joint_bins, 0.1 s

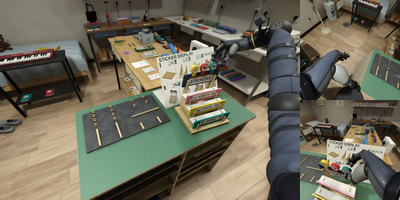R joints 67 56 -10 49 81 -94 -7, 588 -536 294, 5 58 -81, 100 -1 5, 25, tips 15 27 124, 24 67 125, 6 67 125, -10 40 66, -21 39 59. L joints 72 94 -28 131 100 -95 108, 376 333 361, 24 -58 -78, -59 -72 36, 96, tips 15 12 123, 21 -106 124, 4 -106 125, -13 -107 122, -28 -104 102. Torso joints 703. Base. Head -20 41. Camera 130 -29 572, 71 -25 -66, -34 -94 0

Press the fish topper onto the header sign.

126 135 132 133 132 122 130 160 128 122 128 128 134 128 128 134 128 128 128 128 128 128 128 128 128 128 128 128 128 128 255 128 128 128 128 128 128 128 128 128 128 128 128 128 128 128 128 128 128 128 128 128
